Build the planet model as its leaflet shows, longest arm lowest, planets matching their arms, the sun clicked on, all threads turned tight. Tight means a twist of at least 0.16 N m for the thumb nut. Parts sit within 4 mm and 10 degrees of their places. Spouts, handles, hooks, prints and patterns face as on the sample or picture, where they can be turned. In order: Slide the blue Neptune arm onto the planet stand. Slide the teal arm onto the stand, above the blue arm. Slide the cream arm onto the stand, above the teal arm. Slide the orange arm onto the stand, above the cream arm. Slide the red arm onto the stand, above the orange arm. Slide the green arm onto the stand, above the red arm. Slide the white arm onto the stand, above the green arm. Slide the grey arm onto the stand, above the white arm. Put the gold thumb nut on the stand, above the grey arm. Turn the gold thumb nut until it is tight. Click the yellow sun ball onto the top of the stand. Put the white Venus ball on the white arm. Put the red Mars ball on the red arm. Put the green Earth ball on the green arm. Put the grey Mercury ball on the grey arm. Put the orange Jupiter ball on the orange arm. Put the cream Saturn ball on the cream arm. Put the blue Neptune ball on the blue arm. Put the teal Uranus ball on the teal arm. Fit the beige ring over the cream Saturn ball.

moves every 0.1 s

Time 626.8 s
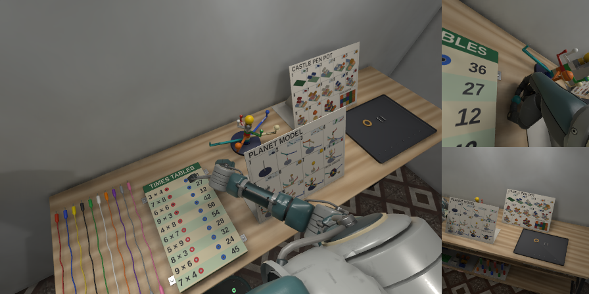C554 R498697358509600500500500600007t518530606i518561607m506543571r491540563l479540557e560626285 E474554

Rt499502499i500498500r500501498
hold
hold
Rt500501499r499501499l500501499
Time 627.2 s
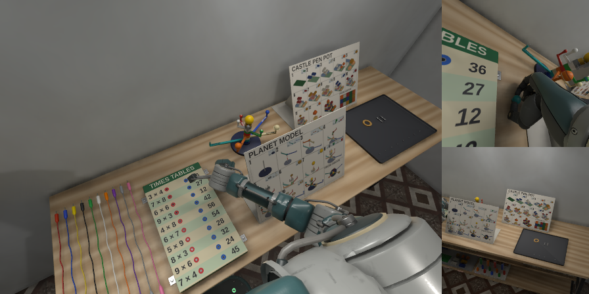C554 R498697358509600500500500600006t517531606i518561608m506543569r491541561l479540556e560626285 E474554

hold
hold
Rl501499501
Rr500500501
Ri501497498
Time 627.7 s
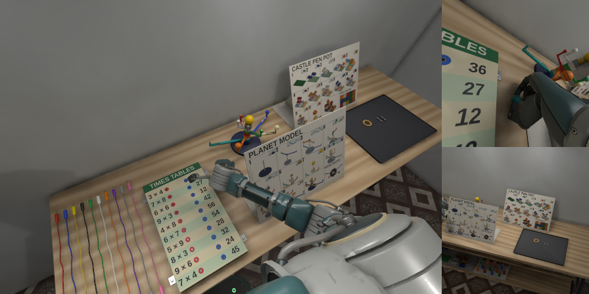C554 R498697358509600500500500600006t518531606i518561608m506543569r490541561l479540556e560626285 E474554

hold
hold
R499498499t500501500r500500499
R499497499500501500500l500501499
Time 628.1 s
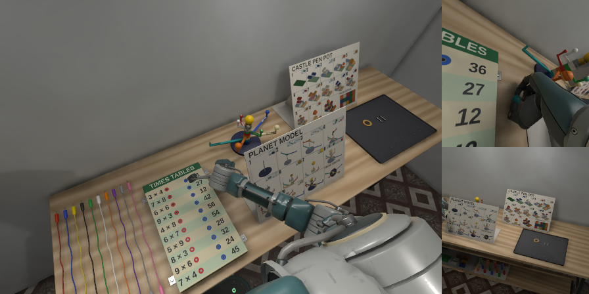C554 R498696358509600500500500600006t518531606i518561608m506543569r490541562l479540556e560626285 E474554

R500497500500508500500
R500498501501515500500
R499498501501519500500
R499498502500519500500
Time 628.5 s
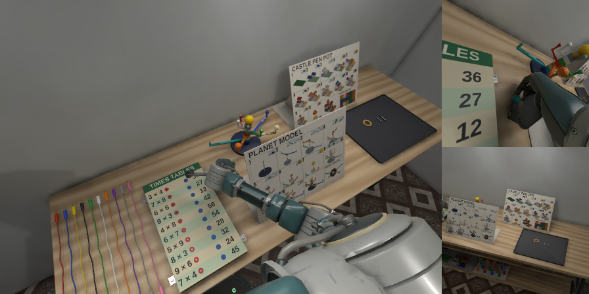C554 R498696358508600499517500599006t518531607i518561608m506543569r490541561l479540555e556628284 E474554

R500498502500519500500
R501498502500519499500
R500499501500520499500
R499499502501520500500e478502504
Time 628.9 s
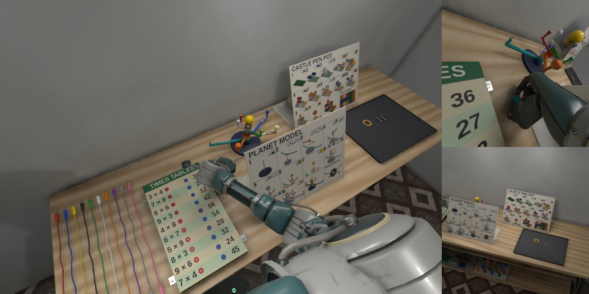C554 R499695359508600496542501591006t518531607i518561608m506543569r490541561l479540555e547631284 E474554

R499499502501519500500t500500499r500500501l500499501
R500499502500519499500m500500501
R501500501500520499500
R500499502500520500500t500502499
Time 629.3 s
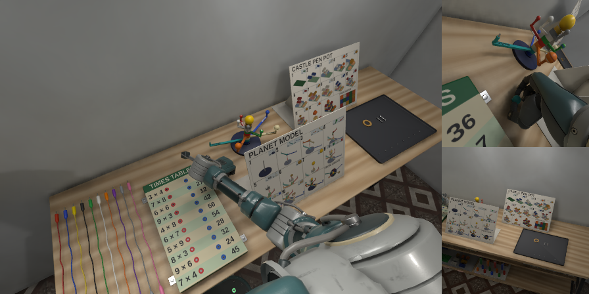C554 R498696360507600494565500576006t518531606i518561607m506543569r490541562l478540556e538631285 E474554

R500499502500519500500m500500499r500500499l501501499
R500499502500519500500
R500499501501519499500
R500499502501520499500
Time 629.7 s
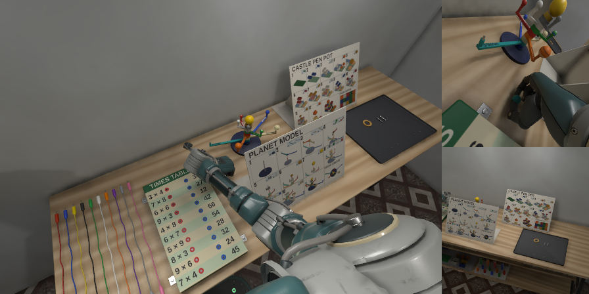C554 R499696361505600493583500556006t518531606i518561607m506543568r490541561l479540555e530630288 E474554

R500499502500519500500
R500499502500519500500
R500500501500519500500
R500501502500520500500
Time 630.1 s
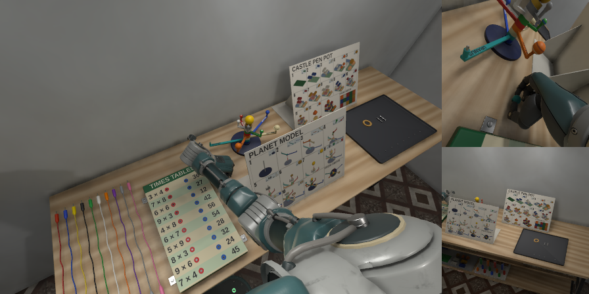C554 R499696362503600492595500532006t518532606i518561607m506543568r490541561l479540555e522628291 E474554

R500501502500520500500
R501501502501518500500
R500501500500512499500
hold
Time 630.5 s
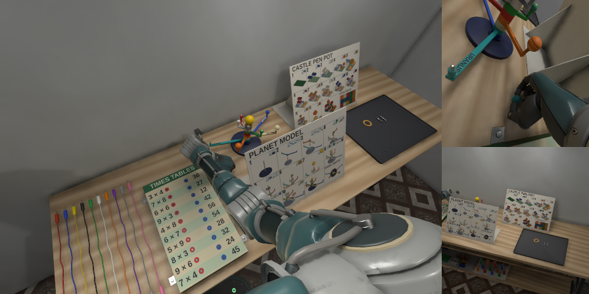C554 R499697362501600491600500509006t518532606i518561607m506543568r490541561l479540555e516624296 E474554

hold
R500499498
hold
hold
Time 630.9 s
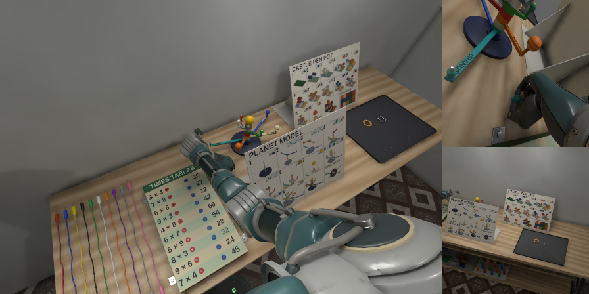C554 R499697362501600491600500508006t518532606i518561607m506543568r490541561l479540555e515624296 E474554

hold
R500500499
R500501499
hold
hold
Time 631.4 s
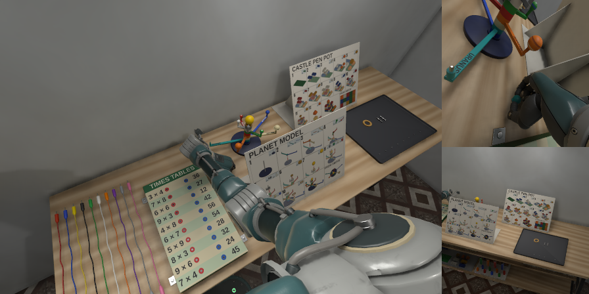C554 R499697362501600491600500508006t518532606i518561607m506543568r490541561l479540555e515624296 E474554

R499499499501500501500
hold
hold
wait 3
R501500498
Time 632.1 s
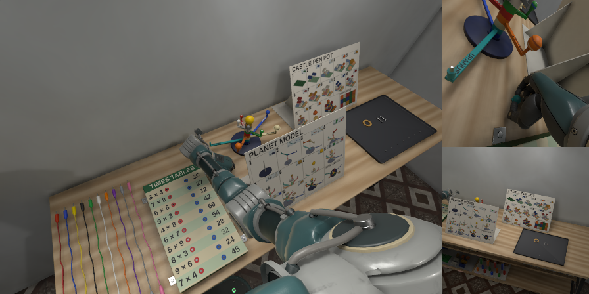C554 R499697362500600491600501508006t518532606i518561607m506543568r490541561l479540555e515624296 E474554

hold
hold
hold
Rt500501500i500499500
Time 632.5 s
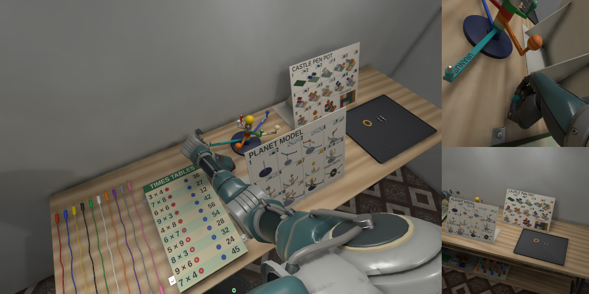C554 R499697362500600491600501508006t518532606i518561607m506543568r490541561l479540555e516624296 E474554

Rt500500501i500499500
Rt500499500i500501500
Rt500498500i500502500
Rt500497499i500503499
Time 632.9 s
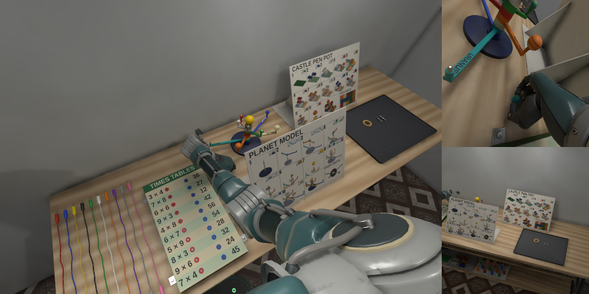C554 R499697362500600491600501508008t518530607i518563608m506543568r490541561l479540555e516624296 E474554

Rt500497500i500503500
Rt499496500i499505500m500500502r500500502l500500502
Rm500500504r500499503l500499503
Rm500500504
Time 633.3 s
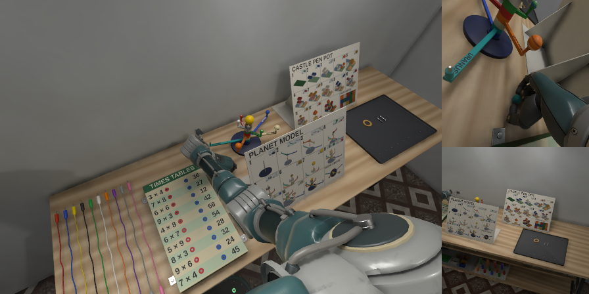C554 R499697362500600491600501508015t517526606i517568608m506543571r490541563l479540557e516624296 E474554

Rm500500503r500499503l500499502
Rm500500502r500500502
Rr500500502l500500501
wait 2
R499499499504494500500l501500501
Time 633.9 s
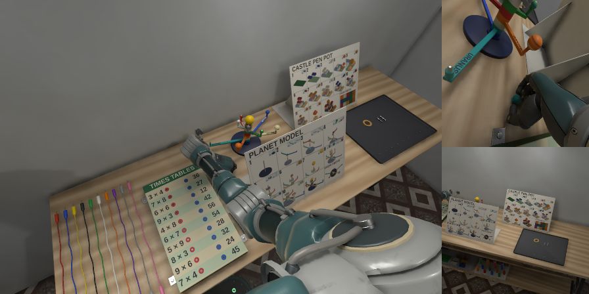C554 R499697362500600491600501508015t517525606i517568608m506543574r490540566l478539559e516624296 E474554

R499499499508489501500
R500499498510486502500e524515481
R500498499510486502500
R499498498510486503500
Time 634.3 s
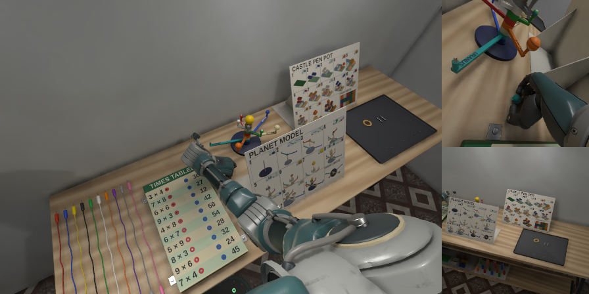C554 R499697363499600503597500525015t517525606i517568608m506543574r490540566l479539560e523629289 E474554

R499498498510486503500
R500499498510486504500
R500500499510486504500e530505488
R500500499510486505500
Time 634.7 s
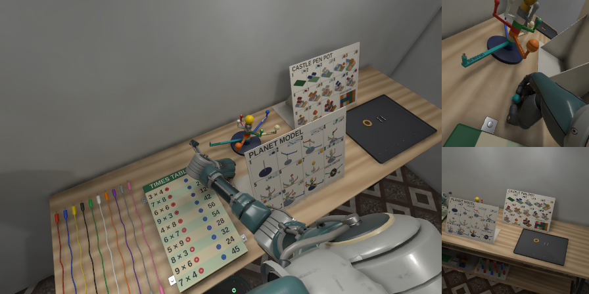C554 R499696364492598516590500543015t517525606i517568608m506543574r490540566l479539560e534632283 E474554

R499500498509486505500
R499500498509486506500
R500500498509486506500
R501500499508486507500
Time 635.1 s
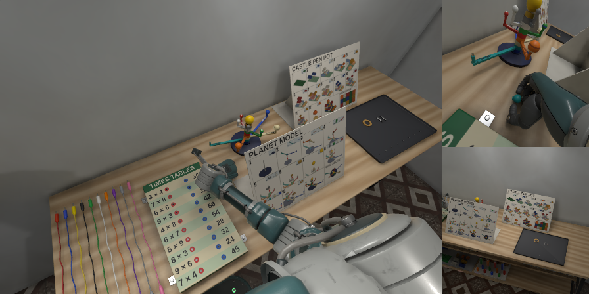C554 R498696364481595526580500559015t517525606i517568608m506543574r490540566l479539560e545633278 E474554

R500499498507486507500
R500499499505491504500e519496498
hold
hold
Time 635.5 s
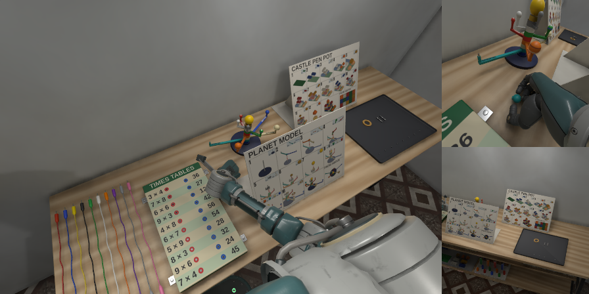C554 R498696364472591529572500569015t517525606i517568608m506543574r490540566l479539560e552632276 E474554

hold
hold
hold
R501500499
R501501499
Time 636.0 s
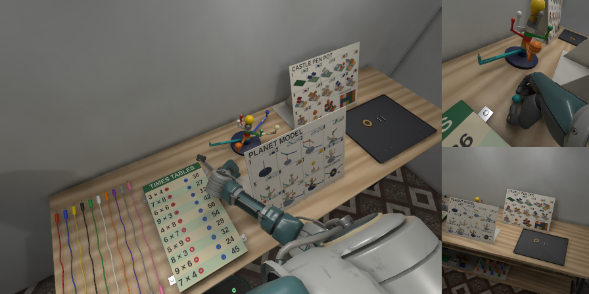C554 R498696364472591529572500569015t517525606i517568608m506543574r490540566l479539560e552632276 E474554

R501502499
hold
hold
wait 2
Rt500505500i500495500
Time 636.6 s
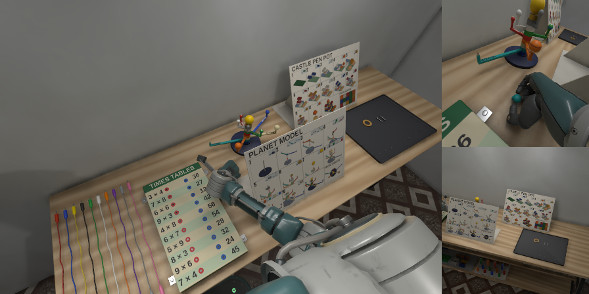C554 R498697364472591529572500569015t517526606i517568608m506543574r490540566l479539560e552632276 E474554

hold
Rt501504500i501495500
Rt501502500i501496500
Rt500499500i500499500
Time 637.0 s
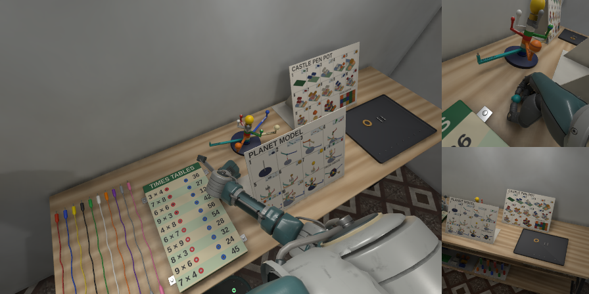C554 R498697364472591529572500569008t518530607i518563608m506543574r490540566l479539560e552632276 E474554

Rt500499499i500498499m500500499r500500499l500500499
Ri500499499m500500497r500500497l500500497
Rt500502499i500497499
Rm500500497r500500497l500500497
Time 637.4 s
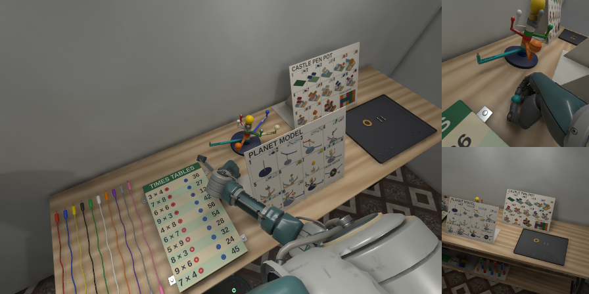C554 R498697364472591529572500569008t517529606i518562607m507543571r490540563l479539557e552632276 E474554

Rm500500498r500501498l500501498
Rt500502499m500501498r500501498
hold
hold
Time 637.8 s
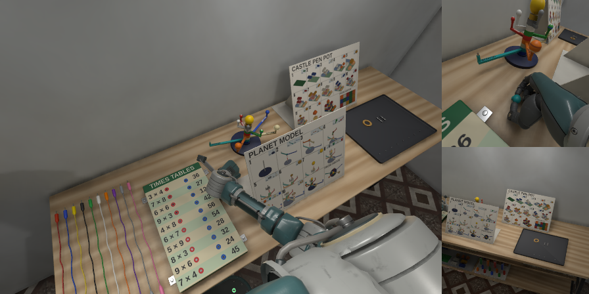C554 R498697364472591529572500569008t517530606i518562608m507544569r490541561l479540555e552632276 E474554

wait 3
R500498499
R500496499
R500494499
R500494499
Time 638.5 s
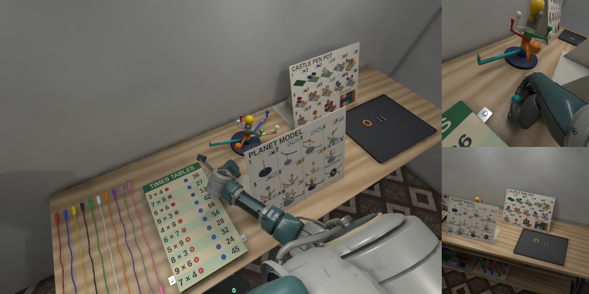C554 R498696364472591529572500569008t517531606i518562608m507544569r490541561l479540555e552632276 E474554

hold
hold
hold
R499499499
Re493504492
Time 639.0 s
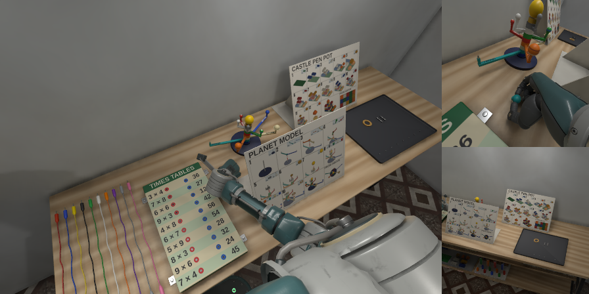C554 R498695364472591529572500569008t517531606i518562608m507544569r490541561l479540555e552632276 E474554

Re485507482
R499499499e479509477
Re477508477
Re477507479
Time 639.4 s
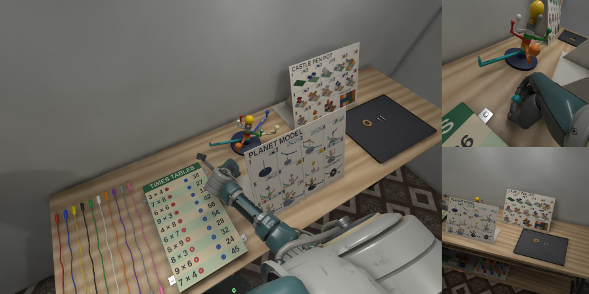C554 R498695364472592529572500569008t517531606i518562608m507544569r490541561l479540555e545635268 E474554

hold
hold
Re498500498
hold
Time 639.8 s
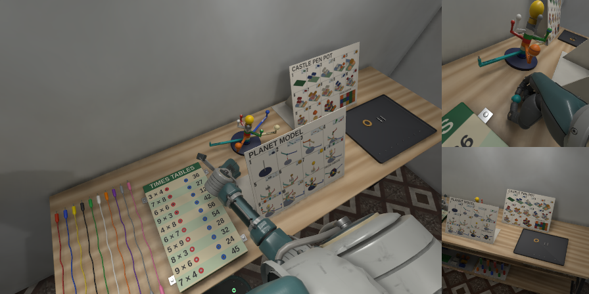C554 R498695364472592529572500569008t517531606i518562608m507544569r490541561l479540555e541636265 E474554

hold
R497497500497500497500e502499510
R495495501493500494500e502497522
R493492504489500490500e500493535
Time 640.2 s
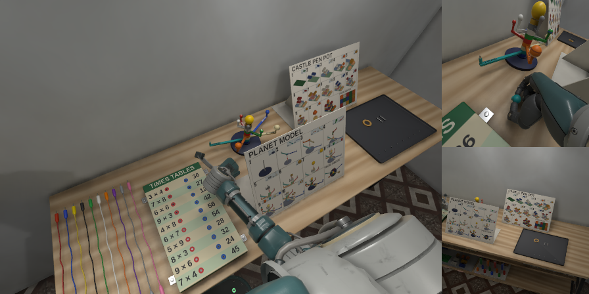C554 R497694365475594525572500569008t517531606i518562608m507544569r490541561l479540555e541636269 E474554

R493491505486500487500e493491539
R491489506485500486500e487489543
R491490506484500485500e481488540
R492490506484500485500e475487536
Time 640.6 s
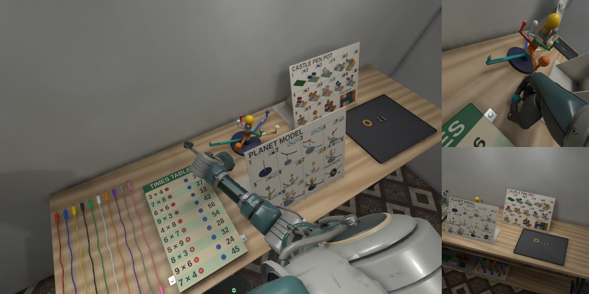C554 R495691366493600506572501569008t517531606i518562608m507544569r490541561l479540555e537632284 E474554

R492491506485500486500t499500500i501497499r500500499
R492491506487498488500
R492491507489496489500
R491488509490492490500
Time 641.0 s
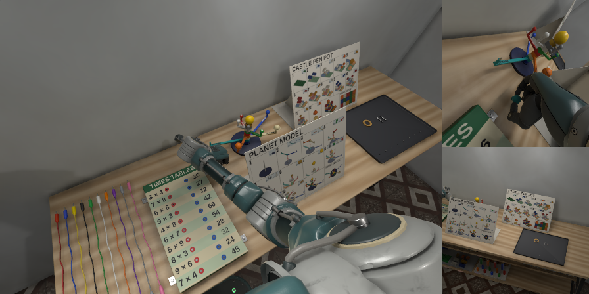C554 R493688368511599487571502571008t517530606i518562608m507544569r490541561l479540555e527627295 E474554

R489486512491488490500
R488484515491485490500
R488484515492485490500
R489485517492485489500t501501500
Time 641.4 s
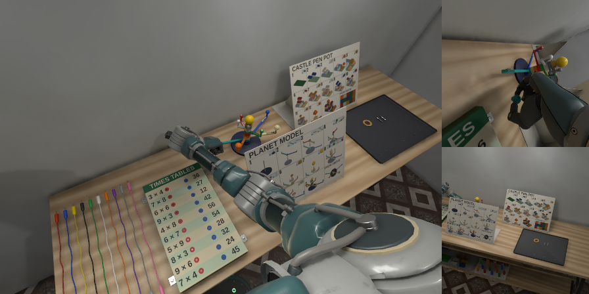C554 R489682373527594479557502582008t517530606i518561608m507544569r490541561l479540555e519620303 E474554

R490487517493484489500
R492488518494484489500
R495490517496485491500
R497491517497485494500
